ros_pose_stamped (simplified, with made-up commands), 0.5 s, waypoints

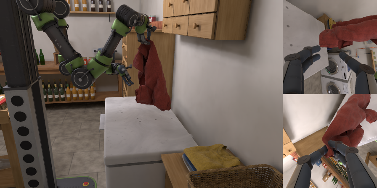R 583 -136 1402, 33 60 -73, -60 -46 -66, 0, tips 0 -8 145, 12 4 147, -12 5 147. L 509 55 1134, 43 -79 -44, -19 -55 81, 46, tips 0 32 146, 12 -31 146, -12 -31 147. Base. Camera 392 -1234 1484, 14 94 -32, 99 -14 1
right_pose: {position: {x: 0.5833, y: -0.1359, z: 1.4018}, orientation: {x: -0.854, y: 0.367, z: -0.038, w: 0.368}}
right_gripper: {position: 0.0000}
right_thumb: {thumb_x: 0.0000, thumb_y: -0.0084, thumb_z: 0.1454}
right_index: {index_x: 0.0115, index_y: 0.0036, index_z: 0.1473}
right_middle: {middle_x: -0.0115, middle_y: 0.0045, middle_z: 0.1466}
left_pose: {position: {x: 0.5089, y: 0.0547, z: 1.1343}, orientation: {x: 0.848, y: 0.024, z: 0.241, w: 0.472}}
left_gripper: {position: 0.0456}
left_thumb: {thumb_x: 0.0000, thumb_y: 0.0317, thumb_z: 0.1455}
left_index: {index_x: 0.0115, index_y: -0.0310, index_z: 0.1464}
left_middle: {middle_x: -0.0115, middle_y: -0.0309, middle_z: 0.1468}
base: {forward: 0.0000, left: 0.0000, turn_left: 0.000}

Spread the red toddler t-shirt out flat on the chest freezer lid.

right_pose: {position: {x: 0.5833, y: -0.1359, z: 1.4019}, orientation: {x: -0.854, y: 0.367, z: -0.038, w: 0.367}}
right_thumb: {thumb_x: 0.0000, thumb_y: 0.0199, thumb_z: 0.1276}
right_index: {index_x: 0.0115, index_y: -0.0207, index_z: 0.1329}
right_middle: {middle_x: -0.0115, middle_y: -0.0171, middle_z: 0.1343}
left_pose: {position: {x: 0.5021, y: 0.0214, z: 1.1074}, orientation: {x: 0.866, y: -0.050, z: 0.364, w: 0.340}}
left_gripper: {position: 0.0454}
left_thumb: {thumb_x: 0.0000, thumb_y: 0.0319, thumb_z: 0.1455}
left_index: {index_x: 0.0115, index_y: -0.0313, index_z: 0.1464}
left_middle: {middle_x: -0.0115, middle_y: -0.0311, middle_z: 0.1468}
base: {forward: 0.0000, left: 0.0001, turn_left: 0.000}
